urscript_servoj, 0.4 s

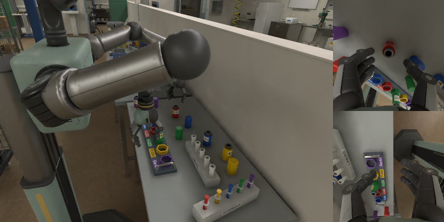R joints 115 25 -105 140 -70 11 21, 324 -86 220, -1 0 -100, -100 -7 1, 57, tips 0 -38 145, 23 36 146, 0 37 147, -23 36 146. L joints 108 44 -130 78 -68 18 -102, 588 407 143, -3 3 -100, 71 -70 -4, 67, tips 0 45 145, 23 -40 147, 0 -40 147, -23 -40 147. Torso joints 823. Base. Camera 248 -739 721, 20 85 -49, 98 -22 2
servoj([2.0084, 0.4335, -1.8381, 2.4479, -1.2150, 0.1995, 0.3603]) # right
rq_move(140) # right
set_thumb([0.000, -0.038, 0.145]) # right
set_index([0.023, 0.036, 0.146]) # right
set_middle([0.000, 0.037, 0.147]) # right
set_ring([-0.023, 0.036, 0.146]) # right
servoj([1.8842, 0.7686, -2.2660, 1.3528, -1.1938, 0.3064, -1.7888]) # left
rq_move(119) # left
set_thumb([0.000, 0.045, 0.145]) # left
set_index([0.023, -0.040, 0.147]) # left
set_middle([0.000, -0.040, 0.147]) # left
set_ring([-0.023, -0.040, 0.147]) # left
set_torso([0.823])
set_base([0.000, 0.000, 0.0000])

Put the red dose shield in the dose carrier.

servoj([2.0079, 0.4336, -1.8386, 2.4470, -1.2149, 0.1998, 0.3592]) # right
set_index([0.023, 0.037, 0.146]) # right
set_middle([0.000, 0.036, 0.147]) # right
servoj([1.8680, 0.7652, -2.2673, 1.3527, -1.1783, 0.2909, -1.7816]) # left
rq_move(126) # left
set_thumb([0.000, 0.042, 0.145]) # left
set_index([0.023, -0.039, 0.147]) # left
set_middle([0.000, -0.039, 0.147]) # left
set_ring([-0.023, -0.039, 0.147]) # left
